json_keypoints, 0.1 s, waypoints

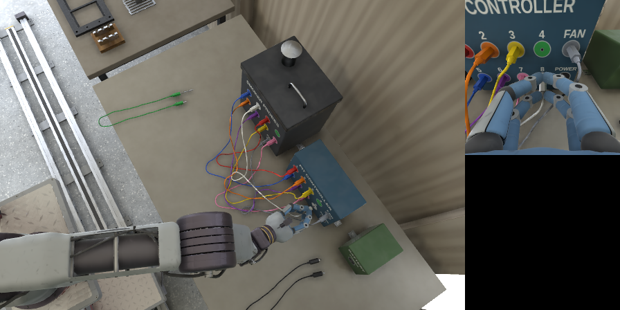R 830 -179 70, 93 5 -36, 5 -100 1, 0, tips 19 -5 146, 18 6 146, -18 9 147, -18 -8 147. Base. Camera 538 -224 1175, 15 29 -95, 88 -47 0
{"arm": {"points": [718.6, -184.8, 113.2, 829.9, -169.4, 69.9, 830.9, -189.4, 70.1], "thumb": [18.5, -4.5, 146.3], "index": [18.4, 6.4, 146.3], "middle": [-18.4, 9.0, 147.3], "ring": [-18.4, -8.5, 147.4]}, "base": [0.0, 0.0, 0.000]}

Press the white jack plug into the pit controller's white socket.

{"arm": {"points": [721.4, -183.5, 112.4, 833.3, -169.0, 70.6, 834.2, -188.9, 70.7], "thumb": [18.5, 5.2, 141.7], "index": [18.4, -8.0, 139.5], "middle": [-18.4, -6.7, 140.6], "ring": [-18.4, 7.4, 140.0]}, "base": [-0.1, 0.2, -0.001]}
